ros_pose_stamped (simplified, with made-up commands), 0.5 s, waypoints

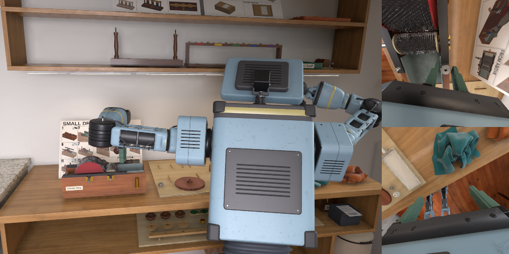R 381 -204 280, 0 0 -100, 0 -100 0, 110. L 311 602 130, 1 0 -100, 100 3 1, 30. Base. Camera -1116 146 654, 97 9 -24, 10 -99 2
right_pose: {position: {x: 0.3809, y: -0.2043, z: 0.2802}, orientation: {x: -1.000, y: 0.000, z: 0.000, w: 0.000}}
right_gripper: {position: 0.1100}
left_pose: {position: {x: 0.3112, y: 0.6018, z: 0.1299}, orientation: {x: 0.695, y: 0.719, z: 0.003, w: 0.003}}
left_gripper: {position: 0.0304}
base: {forward: 0.0000, left: 0.0000, turn_left: 0.000}

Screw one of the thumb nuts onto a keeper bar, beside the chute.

right_pose: {position: {x: 0.3812, y: -0.2043, z: 0.2801}, orientation: {x: -1.000, y: 0.000, z: 0.000, w: 0.000}}
left_pose: {position: {x: 0.3119, y: 0.6021, z: 0.1304}, orientation: {x: 0.226, y: 0.974, z: -0.002, w: 0.004}}
base: {forward: 0.0001, left: -0.0004, turn_left: 0.000}
